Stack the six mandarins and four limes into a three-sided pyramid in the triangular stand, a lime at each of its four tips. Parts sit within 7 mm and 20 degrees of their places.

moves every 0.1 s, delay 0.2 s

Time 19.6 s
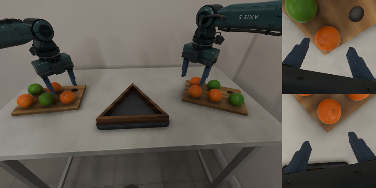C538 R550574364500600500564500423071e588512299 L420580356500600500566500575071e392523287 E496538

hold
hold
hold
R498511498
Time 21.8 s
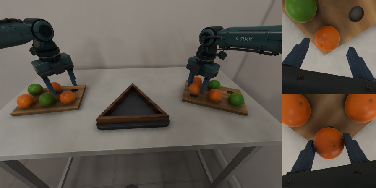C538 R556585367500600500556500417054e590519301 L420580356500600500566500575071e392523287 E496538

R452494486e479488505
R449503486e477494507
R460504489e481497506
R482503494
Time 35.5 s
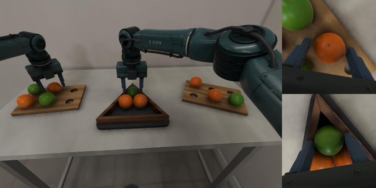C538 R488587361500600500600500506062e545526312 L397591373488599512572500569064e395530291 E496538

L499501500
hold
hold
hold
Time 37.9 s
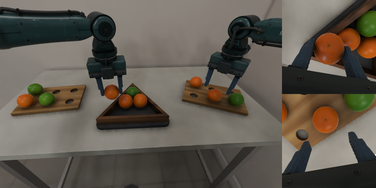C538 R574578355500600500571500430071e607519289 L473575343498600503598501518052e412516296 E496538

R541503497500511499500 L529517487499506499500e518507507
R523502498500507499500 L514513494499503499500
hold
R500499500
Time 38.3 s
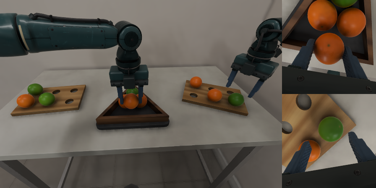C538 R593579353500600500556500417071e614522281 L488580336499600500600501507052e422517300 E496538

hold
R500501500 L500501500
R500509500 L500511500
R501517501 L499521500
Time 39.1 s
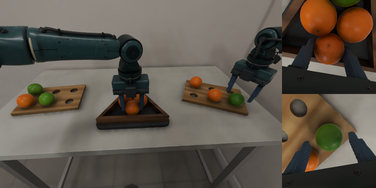C538 R594586353500600500555500417071e615525281 L488588336500600500600500506052e423521301 E496538

R500504500
R500502500
R500501500
hold
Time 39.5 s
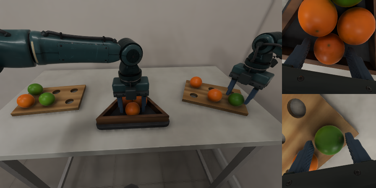C538 R594589353500600500556500417056e615525282 L488589336500600500600500506070e423522302 E496538

hold
hold
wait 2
R499483500 L497482501
R496467499 L491465502500498500500
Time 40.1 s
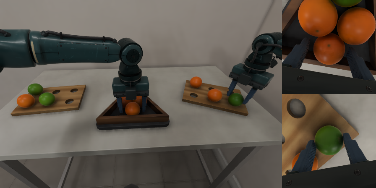C538 R594589353500600500556500417052e615526282 L488589336500600500600500506070e423522302 E496538

R483459497 L476465504500494500500e482483489
R469462496 L460478507500490500500e472488487
R457475495 L450490510500488500500e466495486
R450489493 L447499510500487500500e465502486
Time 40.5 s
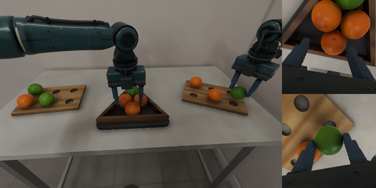C538 R591578353500600501556501417052e614522281 L483579337500600500599500510070e419517299 E496538

R446497492 L447502511500486500500e467504485
R444499492 L446502511500486500500e470504485
R445499492 L447502511500486500500e473504485
R445499492 L447503510500486501500
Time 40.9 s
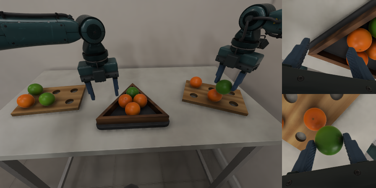C538 R570571350501600500556500417052e609516285 L462577341500600500596500529070e404517293 E496538

R445500492 L446503511500486501500
R445500493 L447502511500487500500
R445499492 L446502510500487500500e483505488
R446499492 L447503510500487500500e486504489
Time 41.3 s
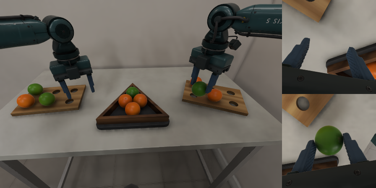C538 R547571346500600500556500417052e599512292 L439577346500600500588500548070e393519286 E496538

R446499492 L448502510500486500500e488505490
R446499493500501500500 L449502510500486501500e491506493
R445499492 L453502509500488501500e493505494
R445500492 L462502507500491500500
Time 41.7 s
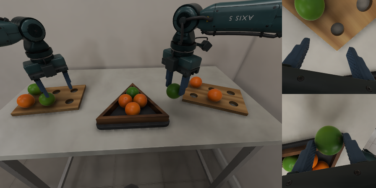C538 R523571343500600500556500417052e584509300 L416578350501600500576499565070e386522281 E496538

R445500492 L478501504500495500500
R446500492 L493500502
R446500492500500501500e453500504
R448504493
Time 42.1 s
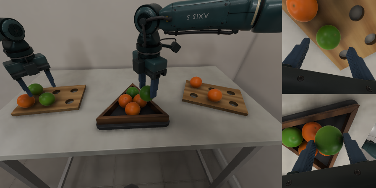C538 R499571339501600500555500417052e566508305 L400579353501600500566500575070e384524280 E496538

R459513495 L500500500
R474521496
R489516498
R497506500
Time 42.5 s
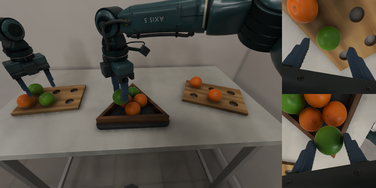C538 R478573336500600500555500417052e547510306 L400579353500600500566500575070e384524280 E496538

hold
hold
R500512500 L500509500500499500500
R500523499 L500518499
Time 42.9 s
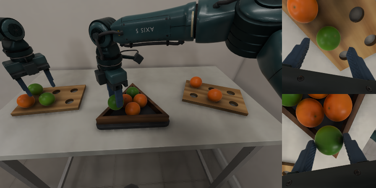C538 R475578336500600500555500417052e544512307 L400579353500600500566500575070e384524280 E496538

R500523499 L500521499
R501515500 L500516499
R501508500 L500511500
R500503500500500500519 L500507500500500500476
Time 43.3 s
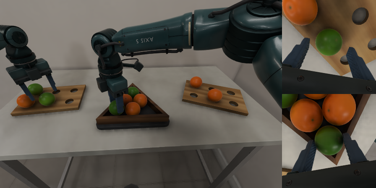C538 R475585335500600500555500417052e544515308 L400585353500600500566500575070e383526280 E496538

L500504500
L500502500
R500500500
L500501500
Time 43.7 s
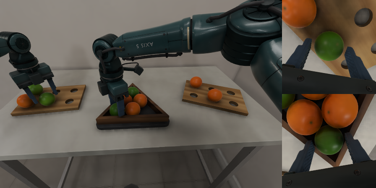C538 R475587335500600500555500417063e544516309 L400589353500600500566500575059e383528280 E496538

hold
hold
hold
hold
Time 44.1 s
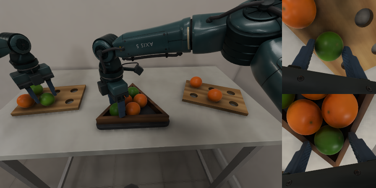C538 R475587335500600500555500417071e544516309 L400589353500600500566500575052e383528280 E496538

R503482501500499500500 L501483500
R508465504500498500500 L504467499e503484497
R521465511501496499500 L515459497500499500500
R535478519502493498500 L527462496500498500500
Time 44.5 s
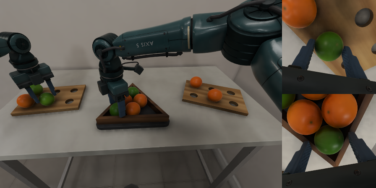C538 R476584335500600500556500417071e545515308 L400587353500600500566500575052e383527279 E496538

R544491524502491498500e530495499 L541474495500497500500
R546500525502491498500e531499499 L549488492500497500500
R547503526502491498500e531503499 L553496491500497500500
R547504526502491498500e530505499 L553498492500496500500
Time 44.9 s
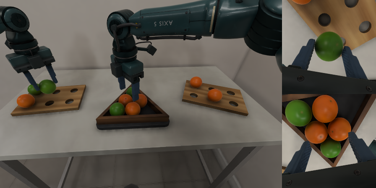C538 R488574343502600502563501423071e554511307 L411572351500600500563500577052e386520280 E496538

R547503526502491498500e529505498 L554499491499496499500
R547504525502491498500e527506497 L553500491499496499500
R547504525502491498500e525507497 L553500491500497500500
R547503526502491498500e523508497 L554499492500497500500
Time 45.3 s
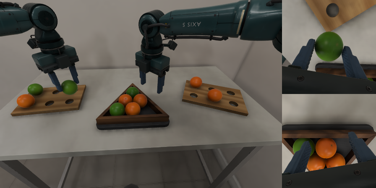C538 R509575354504600506573501432071e567513307 L434571348500600500559500581052e393516285 E496538

R547503526502490498500e521508497 L553499492500496499500
R547503526502490498500e519508496 L553500491500496499500
R546503526503491498500 L553500491500497500500
R546503525503491498500 L553499491500497500500e536493512
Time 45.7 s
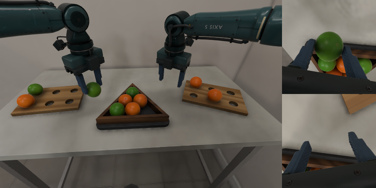C538 R529577365505599509582501443071e577516306 L456571344500600500554500584052e404513291 E496538

R546504525502491498500 L553499491500496499500e537494511
R546503525502491498500 L553499492500496499500e539496510
R541503523502492499500 L553502491500496500500e541499509
R533502518502493499500 L550505491500497500500e540501507
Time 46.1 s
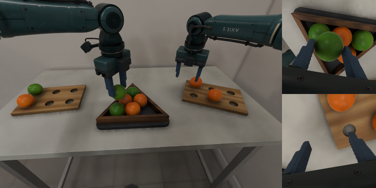C538 R549578376506599513589500455071e584520305 L479571340500600500550500587052e419510296 E496538

R519501511 L539514493500498499500e531506506
L524520496500498499500
L511516499
hold
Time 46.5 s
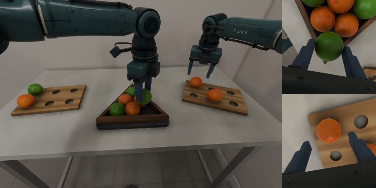C538 R563579384506599516593500464071e585523305 L500573337500600500546500589052e435511300 E496538

hold
hold
R501512502 L499512500
R501523504 L499523501
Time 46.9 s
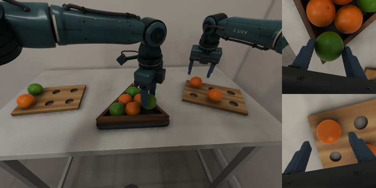C538 R563579384506599516593500464071e585523305 L503577337500600500545500589052e437513301 E496538

R502526504 L500523501
R501521503501500500500 L500515500
R501515502 L500508499
R501510502500500500476 L500503500500499500519
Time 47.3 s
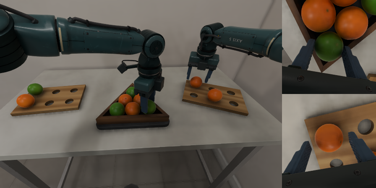C538 R563587386506599516593500464071e585527306 L503585337500600500545500589052e437516302 E496538

R501506502
L500500500500500500500
R500501500
hold
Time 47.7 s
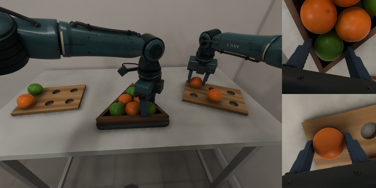C538 R564591387506598516593500464056e585529307 L503587337500600500544500590068e437518302 E496538

hold
hold
hold
hold
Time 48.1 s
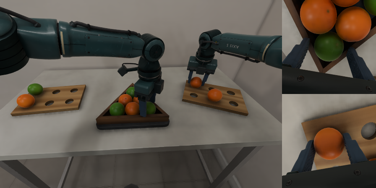C538 R564592387506598516593500464053e585530307 L503587337500600500544500590071e437518302 E496538

R499484499 L497482500
R497468498500499500500 L491465501e493482493
R487459494500498500500 L476465503e481481491
R476461490498496500500 L461478505500501500500e468488491
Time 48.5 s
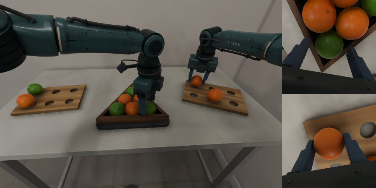C538 R563587386506598516593500464053e585528306 L502582337500600500544500590071e437516302 E496538

R464472485497494500500 L450491506e460495491
R456484481497493501500 L447499506500501500500
R453493479497492501500 L447502506500501501500
R452495479497492501500 L447503506500501501500
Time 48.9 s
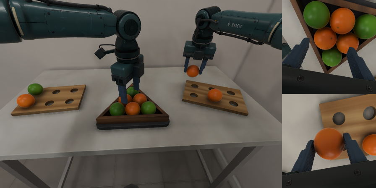C538 R552574381505599514596499471053e582521306 L485574339500600500545500589071e425511298 E496538

R451497479496492500500e482491503 L447503506e464504486
R452497479496492500500 L447502506500501500500e466503484
R452496478497492501500 L447502506e468505484
R452496478497492501500 L447503506500501501500e471507484
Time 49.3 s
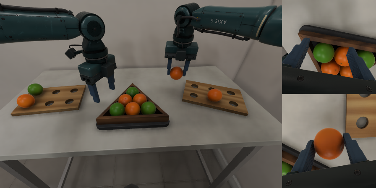C538 R531572372503599510598498482053e576518307 L462575341500600500546500589071e407513293 E496538

R451496479497492501500 L447503506500501501500e473508484
R451497479496492501500 L446503506500501500500e475508484
R452497479496493501500 L447503506500501500500
R453497479497492501500 L446502506500501501500
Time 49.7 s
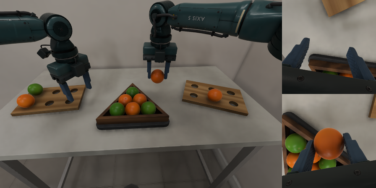C538 R510570362501600506600499494053e566515308 L439576344500600501548499588071e394516285 E496538

R459497481498493500500 L447503506500501501500
R466497485498494500500 L448503506500501500500
R480499491498497501500 L447502506500501500500e488506489
L447502505500501501500e491504491
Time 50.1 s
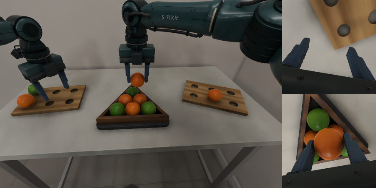C538 R491569354501600501600499505053e554515309 L416577346500600500550500587071e385520279 E496538

R501500500 L448502506500501501500e493506494
L449503506e495508497
L453503505500501500500e497507499
L461502504e500503501
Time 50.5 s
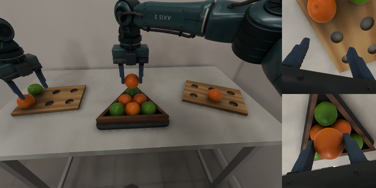C538 R488569352500600500600500506053e550516309 L393578349500600500551500586071e380523275 E496538

L478500502e500502500
L493500501
hold
hold
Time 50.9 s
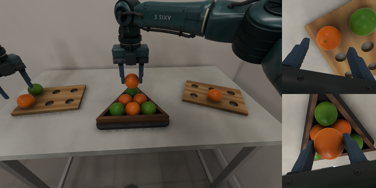C538 R488569352500600500600500506053e550515309 L380579350501600500552500586071e380525275 E496538

hold
hold
R500512501 L501512500
R499523502 L502523499
R500524502 L501526499500500501500
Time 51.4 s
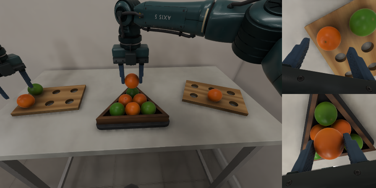C538 R488569352500600500600500506053e550515309 L380579350500600500552500586071e380525275 E496538

R500515500 L500521500
R500508500 L500514500
R500504500500500499518 L500510500500500500476
L500505500
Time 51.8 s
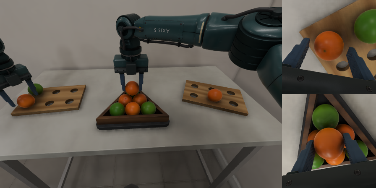C538 R488578353500600500600500507053e550519311 L380589350499600500552500586071e379529275 E496538

R500499500500500500500 L500503500
hold
R500500500 L500501500
hold
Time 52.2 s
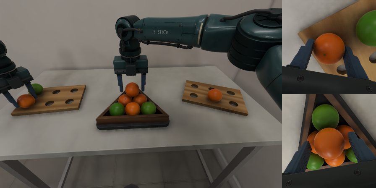C538 R488578353500600500600500507071e550520311 L380591350499600500552500586054e378530275 E496538

hold
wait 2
R503482500500501500500 L501484500
R509466501500502500500e504481493 L503468499e502485498
R524468502500507500500 L514459499e504482498
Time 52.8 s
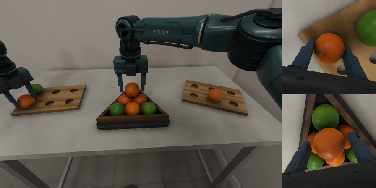C538 R488578353500600500600500506071e550520311 L380591350499600500552501586052e379530275 E496538

R540482503500513500500 L526460498e505483499
R550497504500516500500 L539472497500499500500e506484501
R552505504500516500500 L548483496500499499500
R551509504500516500500 L551492496
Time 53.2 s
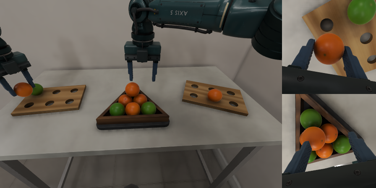C538 R501567354500600500600500493071e558513308 L388575349499600500552500586052e380524274 E496538

R552510505500517500500 L553496496499499499500
R552509504500516500500 L553496496e513491510
R553509504499516500500 L553496495500499500500e515489511
R552509504500516500500 L553496495500498500500e516491512
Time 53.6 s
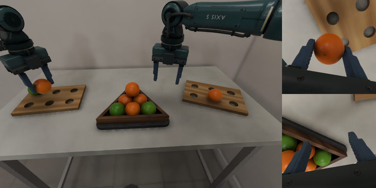C538 R523570356500600501595500468071e576514305 L410572347500600500550500587052e383519277 E496538

R552509505500517499500 L553497495e519491514
R552509504500517499500 L552497496500499499500e521492515
R552509504500516500500 L552496496e523492515
R552509504500516500500 L553496495500499499500e526491515
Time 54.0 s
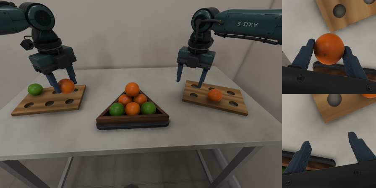C538 R545574358500600500584500446071e591516299 L433570345499600500548501588052e391515282 E496538

R551509504500516500500 L553496495
R546508504500514500500 L552496496500499500500
R538507503500512500500 L553496495
R521504501 L553496495500499499500e535493513
